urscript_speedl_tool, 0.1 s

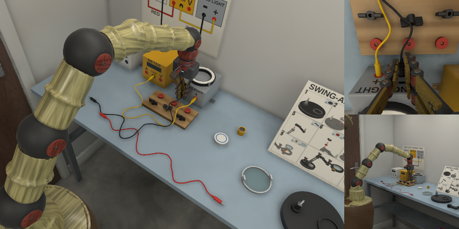R 114 784 831, 4 100 6, -84 0 55, 10. Base. Camera 843, 7 74 67, 100 -9 0

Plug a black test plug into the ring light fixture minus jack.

speedl(in_tool([0.003, 0.005, 0.004, 0.00, 0.00, 0.00]), a=5)
rq_move(212)
set_base([0.000, 0.000, 0.00])
